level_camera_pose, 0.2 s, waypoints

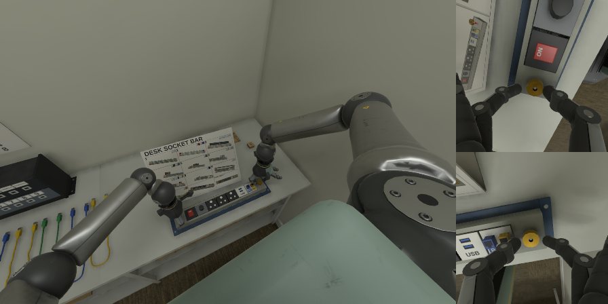R 162 767 455, 5 100 1, 94 -5 33, 30, tips 0 -25 145, 23 103 129, 0 23 147, -23 97 134. L -218 769 281, -2 100 4, 57 5 -82, 29, tips 0 25 145, 23 -100 131, 0 -22 146, -23 -102 129. Base. Head -30 50. Camera 839, 0 77 64, 100 0 0
R540692364505600501594495533030t500500500i500500500m500500500r500500500 L445692320498600504557505418029t500500500i500500500m500500500r500500500 B500500500 E500500

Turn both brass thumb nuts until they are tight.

R540692364504600503575495566030t500499500r500505496 L445692320498600504562505422029i500497497
